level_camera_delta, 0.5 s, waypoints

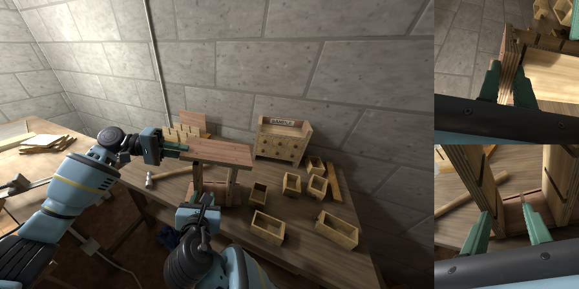R -44 406 294, 4 35 94, 100 6 -6, 44. L -100 270 354, 99 14 -6, -14 99 1, 18. Base. Head -4 35. Camera 1331, 0 57 82, 100 0 0

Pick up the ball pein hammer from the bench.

R533481494515501499500 L500500500500500500482 B500500500 E501500
